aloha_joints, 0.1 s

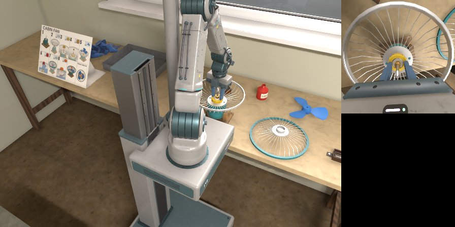R joints -110 24 -16 127 13 31 2, 16 388 912, 0 -1 -100, 99 -15 0, 34. Torso joints 535. Base. Camera 401 -623 1753, -41 63 -66, 86 51 -5
[-1.928, 0.416, -0.284, 2.217, 0.232, 0.539, 0.042, 0.31, 0.535, 0.000, 0.000, 0.000]

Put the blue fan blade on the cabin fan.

[-1.949, 0.359, -0.306, 2.210, 0.197, 0.601, 0.074, 0.31, 0.535, 0.000, 0.000, 0.000]
